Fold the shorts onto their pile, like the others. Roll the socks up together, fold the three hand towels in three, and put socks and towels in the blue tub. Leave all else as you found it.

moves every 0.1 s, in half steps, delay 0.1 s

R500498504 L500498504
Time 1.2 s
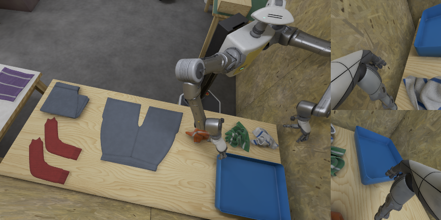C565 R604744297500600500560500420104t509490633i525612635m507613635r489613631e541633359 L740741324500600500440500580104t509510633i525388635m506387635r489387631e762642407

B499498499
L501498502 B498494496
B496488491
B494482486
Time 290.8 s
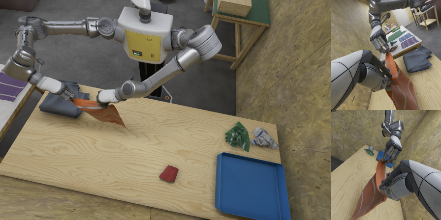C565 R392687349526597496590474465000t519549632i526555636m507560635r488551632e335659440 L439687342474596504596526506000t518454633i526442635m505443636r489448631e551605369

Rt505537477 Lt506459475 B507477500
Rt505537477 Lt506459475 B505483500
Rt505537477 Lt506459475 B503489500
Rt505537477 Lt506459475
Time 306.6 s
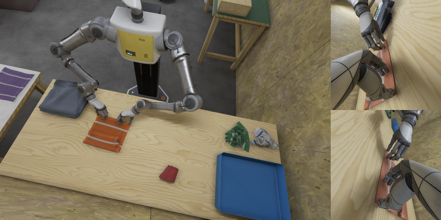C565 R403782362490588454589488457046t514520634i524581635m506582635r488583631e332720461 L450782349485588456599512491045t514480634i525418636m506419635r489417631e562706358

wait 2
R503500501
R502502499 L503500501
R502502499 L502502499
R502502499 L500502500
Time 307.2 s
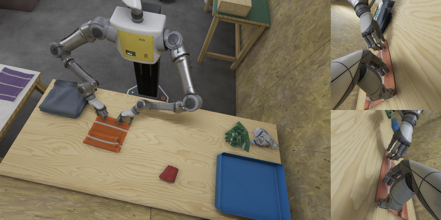C565 R403782362490588454589488457046t514520634i524581635m506582635r488583631e332720460 L450782349485588456599512491045t514480634i525418636m506419635r489417631e562706358

R502504499
R502504499 L503500501
R499504498 L502502499
R499504498
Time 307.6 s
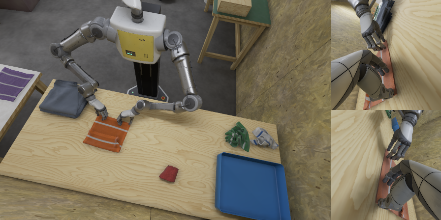C565 R403783361490588454589488457046t514520634i524581635m506582635r488583631e332721460 L450782349485588456599512491045t514480634i525418636m506419635r489417631e562706358

L500504500
L499504498
R500504500
L502502499
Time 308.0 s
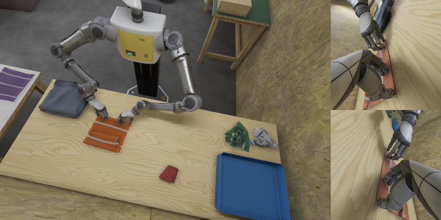C565 R403783361490588454589488457046t514520634i524582635m506582635r488583631e332721460 L450783348485588456599512491046t514480634i525418636m506419635r489417631e562707358

hold
R500506500i501500500 L502504499
hold
Lt500500501
Li501500500
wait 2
R502506499t500503500i500497500m500497500r500497500 L500504500t501496500i500504500m500504500r500504500
R504504498t501504500i500495500m500495500r500495500 L496504502t501494500i500506500m500505500r500505500
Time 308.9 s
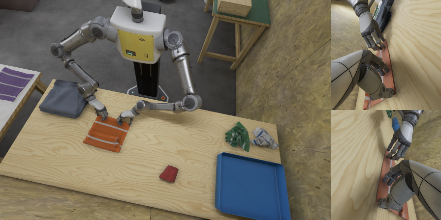C565 R403783361489588454589489457045t514520634i525581635m506582635r488583631e332721460 L450783348485588455599512491045t514480634i525418636m506419635r489417631e561707358

R506504499m500495500 L495504503m500505500r500505500
R506506499i500495500m500495500r500495500 L495504503t501494500i500506500m500505500r500505500
R506506499t501504500i500495500m500495500r500495500 L495504504t501494500i500506500m500505500r500505500
R506506499500500500500i500495500m500495500 L495504504t501494500i500506500m500505500r500505500
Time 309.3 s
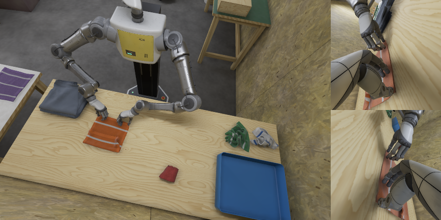C565 R403783361489588454590488457039t514521634i525577635m506576635r488577631e333721459 L449783348485588455599512491035t514476635i525424636m506425635r489424631e561707358

R506506499t501505500i500494500m500495500r500495500 L495504503t501494500i500507500m500505500r500505500
R506506499t501505500i500494500m500495500r500495500 L496504502t501493500i500507500m500505500r500505500
R507506501t501505500i500494500m500495500 L497504504t501493500i500507500m500505500r500505500
R507506501t501506500i500494500m500495500r500495500 L497506504t501493499i500508499m500505500r500505500
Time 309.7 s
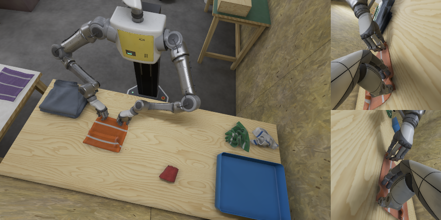C565 R405783360489588454590489457031t514523634i525572636m506569635r488570631e333722459 L447783348485588456599512491023t515470635i525430636m506432635r489430631e559707357

R506506499t501506500i500493500m500495500r500495500 L496506502t501493499i500509499m500505500r500505500
R506506499t501506500i500493499m500495500 L497506504t501494500i500503499m500505500r500505500
R507506501t501506500i500493499m500495500r500495500 L497506504500500500500m500505500r500505500
R507506501t501506500i500498499m500495500r500495500 L497506504t501495500m500506500r500505500
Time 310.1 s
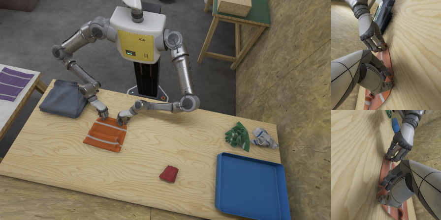C565 R406783360490588454590488457020t515528634i524566636m506563635r488565631e334723458 L446783349484588456599513491011t516463635i525435636m506438636r489437631e559708357

R506506499t501506500m500495500r500495500 L497504504t501493500m500506500r500505500
R504506500t501506500m500495500r500495500 L495506504t501493499m500506499r500505500
R504506500t501507500m500495500r500495500 L495506503t501493499m500506499r500506500
R504506500t501508500i501502501m500494500r500495500 L497504504t501496499m500507499r500506500
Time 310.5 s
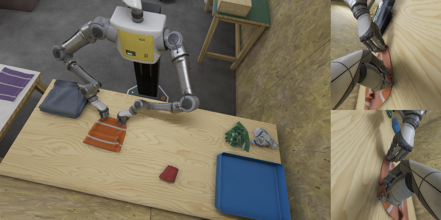C565 R407783360489588454590489457011t516533635i524563635m506558636r488559631e335724458 L445783349485588455599513491005t517460635i524436635m506443636r489443632e558708357

R504506500t501508500m500494500r500495500 L499504503t502480493i499507498m500506497r500501500
Rt502509499m500495499r500495500 Lt505463482i498517493m499511493r500500499
R503506501t503522493i499492498m500493496r500498500 Lt507451472i497524489m499515491r500499500
Rt505538483i498482493m499487493r500498500 Lt507454473i497521490m499516491
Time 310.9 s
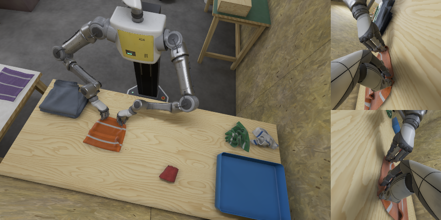C565 R407783359489588454590489457007t516536636i525563635m507555637r488553631e335725457 L444783349485588455599512490000t517457634i524440634m506442636r489446631e557708357

Rt507549472i496475488m498483489 L503504501t506456474
Rt506545474m497481489 L500504500t506457474
Rt506544474 Lt506457474
Rt506544475i495479490 Lt506457474
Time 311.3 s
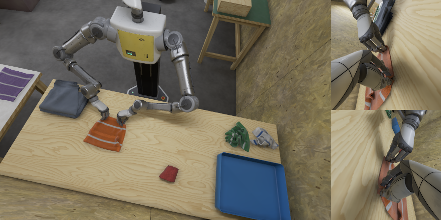C565 R408783359490588454590488457000t517542634i526560634m507558638r488551631e335725457 L444783349484588455599513491000t518455634i525439634m504444636r489446632e557709357

Rt506544475i495478490 Lt506458474
R499500503502500499500t506544474 L501500502502500499500t506457474
R497490499504500498500t506544474i496477489 L502490499504502500500t506458474
R497476493507498497500t506543475i498476488m498480489 L499478494508502498500t506458474
R496464486511498495500t506543475 L496462486511502499500t506458474
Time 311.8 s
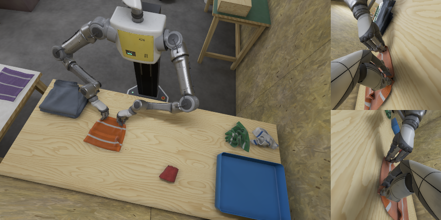C565 R407782359491589455589488457000t517544634i523561635m507557638r488551631e334723457 L444782349484589457599513490000t518454634i525439634m504444636r489446632e557707357

R495456480513498494500t506542475 L494456483514502498500t506458475
R493456477519500493500t506542475 L493456477518502496500t506458475
R492458473523500493500t506542475 L494460472522500494500t506458475
R492462468523500493500t506542475 L493462466523500493500t506458475
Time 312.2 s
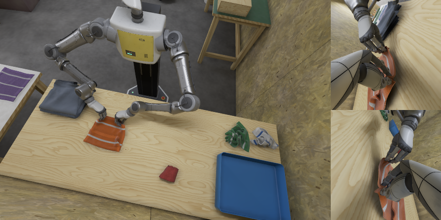C565 R406775356495593464589488457000t518544634i524561635m506557638r488551631e329712447 L443775346485593466599512490000t518454634i526439634m504443636r489446632e555695351

R492464464523500493500t506542475 L492464464525500493500t506458475
R491466462527500492500t506542475 L492466464527500492500t506458475
R493472466527500492500t506542475 L492472468525500493500t506458475
R494478474522500494500t506542475 L494478472522500494500t506458474
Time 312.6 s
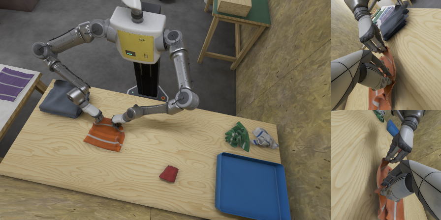C565 R404768349500598481589491455000t518544634i524561635m506557638r488551631e327697433 L441768339490598484599508492000t518454634i526439634m504443636r489446632e546675346

R498486486514500498500t506542475 L498486481514498496500t506458474
R502492495t506542475 L499492494t506458474
Rt506542475 Lt506458474
R504498503t506542475 Lt506458474
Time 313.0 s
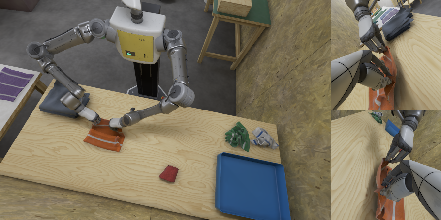C565 R403765345503600492589494454000t518544634i524561635m506557638r488551631e329691426 L440765335493600495600506493000t518454634i526439634m504443636r489446632e537663345

Rt506542475 Lt506458474
Rt506542475 Lt506458474
Rt506542475 Lt506458474
R501500502t506542475 Lt506458474
Rt506542475 Lt506458474
R504500503t506542475 Lt506458474
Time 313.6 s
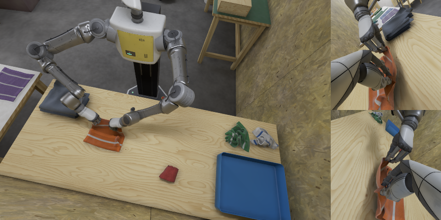C565 R403765345503600492589494454000t518544634i524561635m506557638r488551631e329691426 L440765335493600495600506493000t518454634i526439634m504443636r489446632e537663345

Rt506542475 Lt506458474
Rt506542475 Lt506458474
Rt506542475 Lt506458474
Rt506542475 Lt506458474 B503500500
Rt506542475 Lt506458474 B511499500
Rt506542475 Lt506458474 B523497500
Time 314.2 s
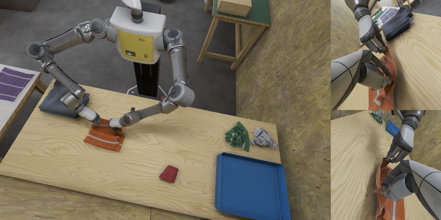C565 R403765345503600492589494454000t518544634i524561635m506557638r488551631e329691426 L440765335493600495600506493000t518454634i526439634m504443636r489446632e537663345

Rt506542475 Lt506458474 B534496500
Rt506542475 Lt506458474 B539496500
Rt506542475 Lt506458474 B538496500
Rt506542475 Lt506458474 B531497500
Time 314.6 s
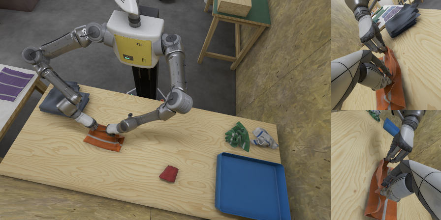C565 R399766332503600492589494454000t518544634i524561635m506557638r488551631e325691413 L436765322494600495600506493000t518454634i526439634m504443636r489446632e533663333

Rt506542475 Lt506458474 B520498500
Rt506542475 Lt506458474
Rt506542475 Lt506458474
Rt506542475 L503498505t506458474
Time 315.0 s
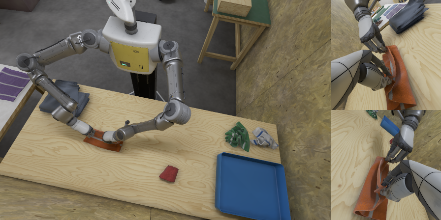C565 R397765323503600492589494454000t518544634i524561635m506557638r488551631e322691405 L434765313494600495600506493000t518454634i526439634m504443636r489446632e532663324

Rt506542475 Lt506458474
Rt506542475 Lt506458474
Rt506542475 Lt506458474
Rt506542475 Lt506458474
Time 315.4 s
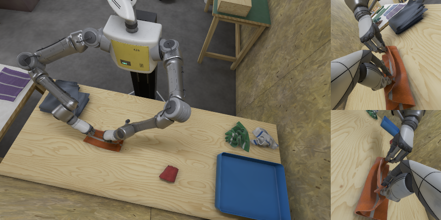C565 R397765324503600492589494454000t518544634i524561635m506557638r488551631e323691405 L434765314493600495600506493000t518454634i526439634m504443636r489446632e531663324

Rt506542475 Lt506458474
Rt506542475 Lt506458474
Rt506542475 Lt506458474
Rt506542475 Lt506458474
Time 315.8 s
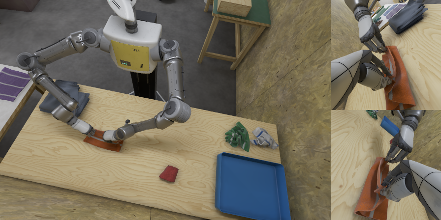C565 R397765324503600492589494454000t518544634i524561635m506557638r488551631e323691405 L434765314493600495600506493000t518454634i526439634m504443636r489446632e531663324

R500500496504500500500t506542475 L501500497504500498500t506458474
R499500489510500498500t506542475 L500500491510500498500t506458474
R498502481517500494500t506542475 L496504482518500496500t506459474
R495506471525500493500t506542475 L495508471525500493500t506459474
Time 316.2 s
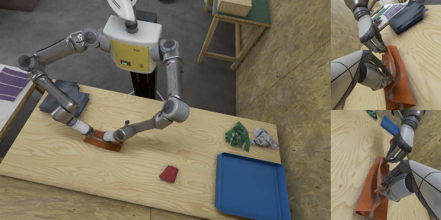C565 R397766323503600496589495454000t518544634i524561635m506557638r488551631e323691403 L434765313494600498600506493000t518453634i526439634m504443636r489446632e528661324

R494510468530500493500t506542475 L493510466530500493500t506459475
R494512468530500493500t506542475 L492512464530498493500t506459475
R495518467527502492500t506542475 L494520468527498492500t506459475e421542511
R496526469525502493500t506542475 L493524470523500493500t506459475e458574504
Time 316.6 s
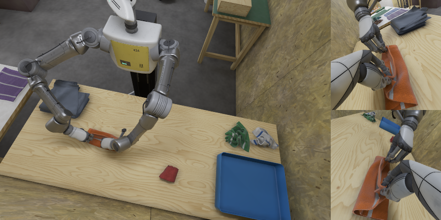C565 R395769316510598518589499454000t518544634i524561635m506557638r488551631e331694390 L432769305500598521600501495000t518453634i526439634m504443636r489446632e503657327

R497526475520500495500t506542475 L496528478519500493500t506459475e476586500
R497520484514500498500t506542475 L499524485514500496500t506459475e486574502
R498512492t506542475 L502512495508500498500t506459475e494552501
R500504500503500501500t506542475 L501502502t506459475
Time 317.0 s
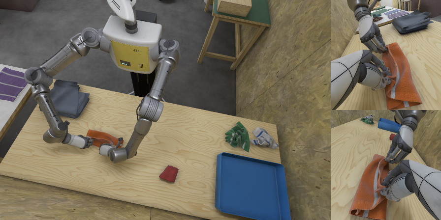C565 R395774312514594531588502453000t518544634i524561635m506557638r488551631e337697384 L431774301504594533600498494000t518453634i526439634m504443636r489446632e500669327

R502498504t506542475 Lt506459475
Rt506542475 Lt506459475
Rt506542475 Lt506459475
Rt506542475 Lt506459475
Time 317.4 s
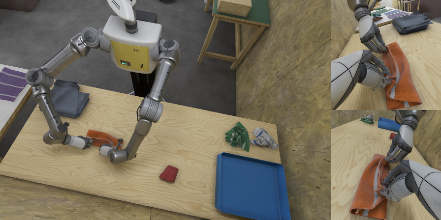C565 R394774311514594532588502453000t518544634i524561635m506557638r488551631e337698383 L431774301504594534600498494000t518453634i526439634m504443636r489446632e500671327

Rt506542475 Lt506459475
Rt506542475 L505498502t506459475
Rt506542475 Lt506459475
Rt506542475 Lt506459475
Rt506542475 Lt506459475
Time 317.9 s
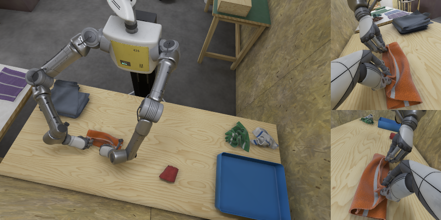C565 R394774311514594532588502453000t518544634i524561635m506557638r488551631e337698383 L431774301504594534600498495000t518453634i526439634m504443636r489446632e501671327

Rt506542475 Lt506459475
Rt506542475 Lt506459475
R502498504506500499500t506542475 L502500504505500497500t506459475
R503502505514500496500t506542475 L503502507515500495500t506459475
R505504506519500493500t506542475 L503506507522500494500t506459475
R505506506523500493500t506542475 L503508507523500493500t506459475
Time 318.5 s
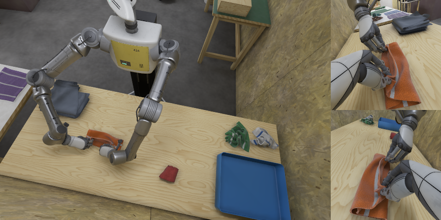C565 R394775312515592536588503453000t518544634i524561635m506557638r488551631e339699382 L431774302505592539600496494000t518453634i526439634m504444636r489446632e499673327

R504504505518500496500t506542475 L503504507517500494500t506459475
Rt506542475 L503500507t506459475
Rt506542475 Lt506459475
Rt506542475 Lt506459475
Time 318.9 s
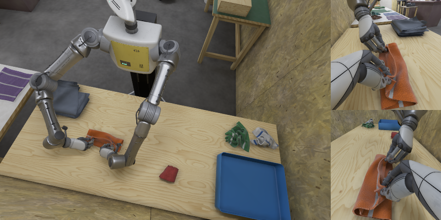C565 R395776313519587547589506454000t518545634i524561635m506557638r488551631e342701378 L431776303509586550600493493000t518453634i526439634m504444636r489446632e498683329

Rt506542475 Lt506459475
Rt506542475 Lt506459475
Rt506542475 Lt506459475
Rt506541475i497476488 Lt506460475
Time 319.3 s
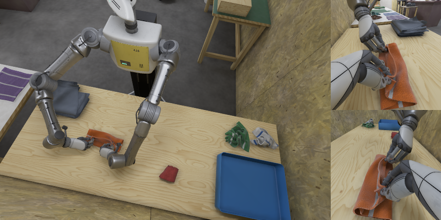C565 R395776313518587546589506454000t518545634i524561635m506557638r488551631e342701378 L431776303509587549600494494000t518453634i526439634m504444636r489446632e498683329

R500496504t503527486i499486493m500491493r500508501 L505496502t503474486i497511495m501505496r500493501e503522501
R495498504t498497498i500507499m501514499r500519501 L509496500t498504498i498492500m502487499r500485501e512524501
R491498504t496475501i501521500m500522498r500529501 L513498500t495526500i499479501m502475500r500473500
R490498502t495470501i500522500m500520498r500522500 L515498499t495532501i499478501m502479500r500479500
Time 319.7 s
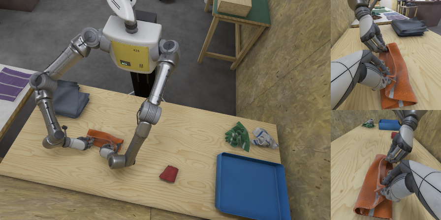C565 R394776313518587546589506454000t518546633i525563635m507560637r488559632e342701379 L432775303509587549600493494000t518453633i525437634m505440635r489439632e500684329

R488496503t496473501i500518501m500517499r500511499 L516498497t495528501i500483501m501482500r500489499
R489496505t498490499i500506500m500508499r500506499 L516498497501500502500t498511500i500494500m500493499r500494499e510524502
R487498506t500499500m500504500 L517496499t500501500i501500500m500497500e513524500
R488498503i500498500 L517496499i500502500e512522501
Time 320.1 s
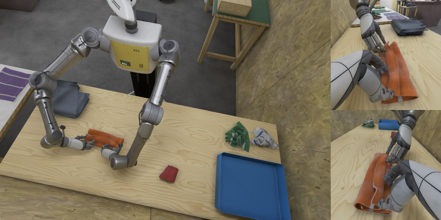C565 R391775314518587546589506454052t513516634i525586635m507583635r488581632e341700379 L434776301508586550600494494052t513484634i525415636m507416635r489419632e502685328

R493498503 L515498499i500501500e510522502
R495498503 L511498499
L507496501
hold
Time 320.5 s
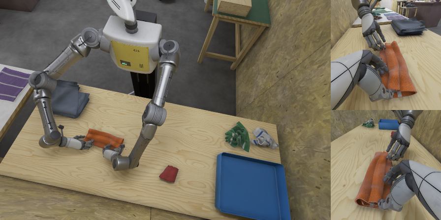C565 R389776314518587547589506454050t513518634i525584635m507584635r488584632e341700380 L437776300508586550600494494050t513482634i525416635m507416635r489416631e505686328

hold
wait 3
R504496503 L503498505
hold
hold
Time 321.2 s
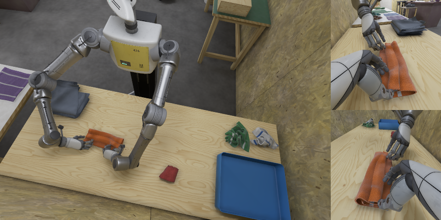C565 R389776314518587547589506454050t513518634i525584635m507584635r488584632e341700380 L437776301508586550600494493050t513482634i525416635m507416635r489416631e505686328

hold
R494486501496500502500 L507486497494500501500e510498498
R487472500488500503500e486478507 L514472491488500503500e531482490
R482458504483500506500 L523456492483500506500e553458486
